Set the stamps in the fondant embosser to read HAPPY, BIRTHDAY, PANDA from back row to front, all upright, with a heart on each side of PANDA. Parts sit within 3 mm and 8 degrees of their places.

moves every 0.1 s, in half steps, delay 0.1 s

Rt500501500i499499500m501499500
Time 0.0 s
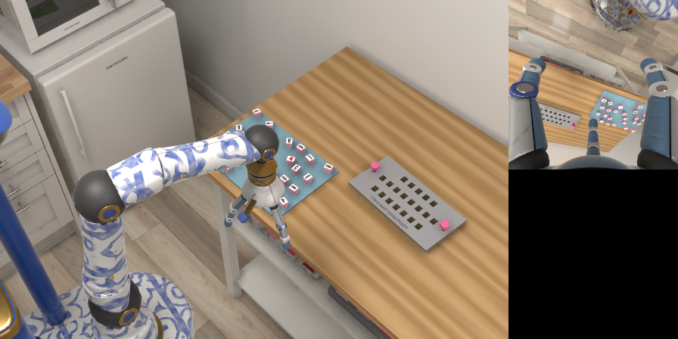C550 R490820478501600500444500583142t500418647i571541647m429541647e417748441

Rt500503500i494497501m506497501
Rt500522506i478487506m522487506
Rt500533507i478487505m522487505
Rt500533506i478487504m522487504
Rt500537499i478487501m522487501
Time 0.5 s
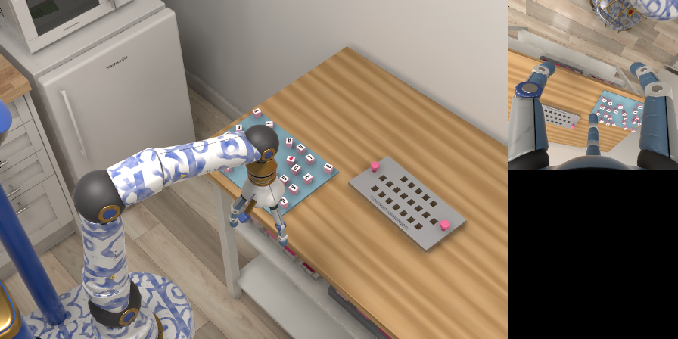C550 R490820478501600500444500583111t500437652i555532651m445532651e417748441

Rt500539492i479488499m521488499
Rt500539487i483490498m517490498
Rt500536481i488493497m512493497
Rt500532475i492495496m508495496
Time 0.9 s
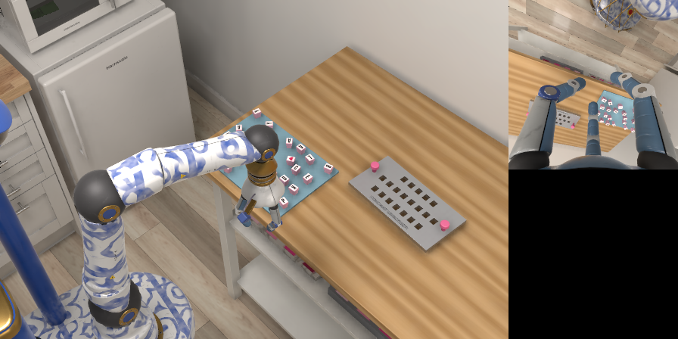C550 R490820478501600500444500583042t500484647i531518651m469518651e417748441

Rt500527474i494497496m506497496
Rt500521476i496498497m504498497
Rt500515482
Rt500508486
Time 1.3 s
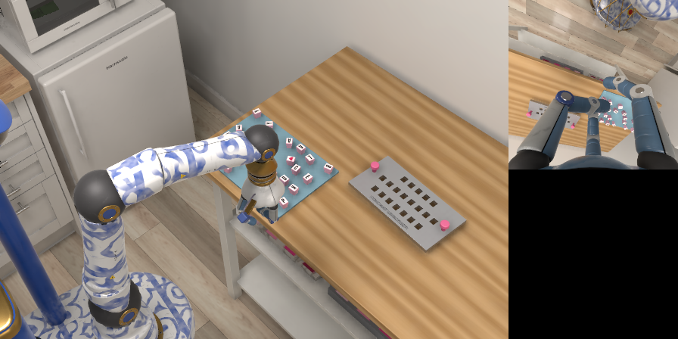C550 R490820478501600500444500583032t500521617i522513647m478513647e417748441

R500494500t500503491
R500482500t500500495e500482500
R500466500t500499496e500464500
R500454500t500499496e500456500
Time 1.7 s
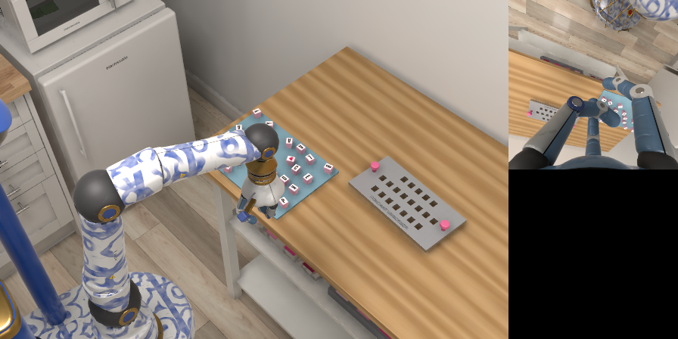C550 R490818478500600500444500583036t500529603i521512647m479512647e417747441

R500448500e500458500
R500452500e500460500
R500458500e500460500
R500460500t500500501e500458500
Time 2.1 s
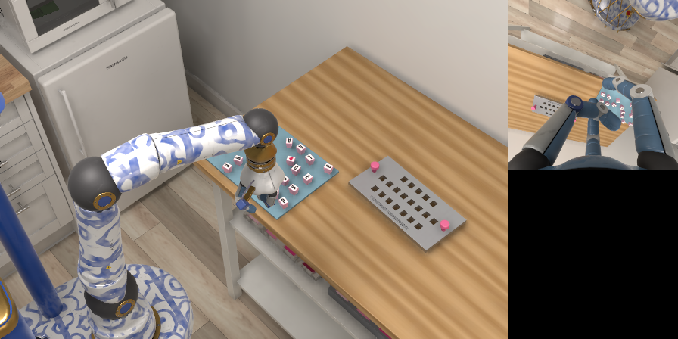C550 R490808478501600500444500583035t500528599i521512647m479512647e417738441

R500462500e500458500
R500468500e502458501
R500484500t500500501e502472501
Rt500501502
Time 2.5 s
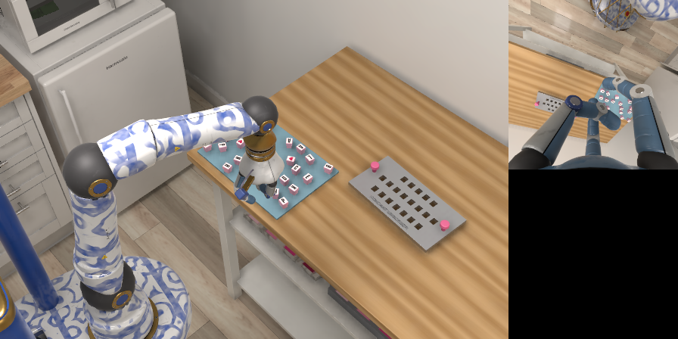C550 R490800478500600500444500583035t500528600i521512647m479512647e417729441

hold
hold
hold
hold
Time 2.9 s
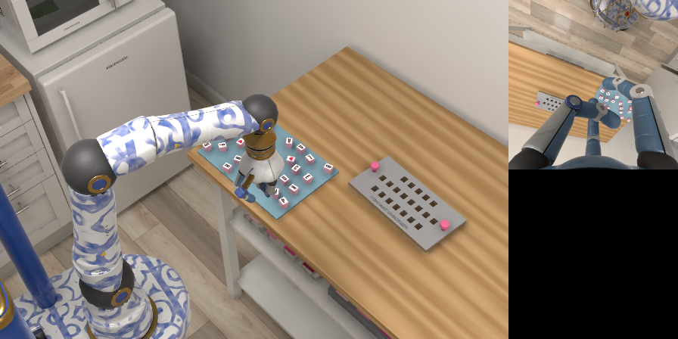C550 R490799478501600500444500583036t500529602i521512647m479512647e417727441

B503499501
B508498503
R503500500 B515496505
B522493506
B528491508
